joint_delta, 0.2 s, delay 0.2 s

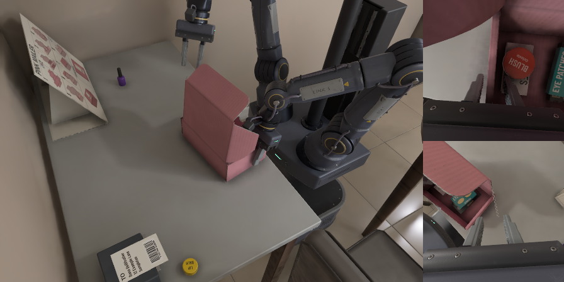R joints -17 5 7 79 -11 80 -33, 444 -138 243, 31 27 -91, 79 -60 10, 35. L joints -64 6 -37 120 -32 54 52, 376 134 40, 31 5 -95, 15 -99 -1, 35. Torso joints 264. Base. Camera 784 627 800, -32 -59 -74, -88 47 1

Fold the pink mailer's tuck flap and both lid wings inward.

R500500500501500499500500 L378376513425477720511500 B500500500
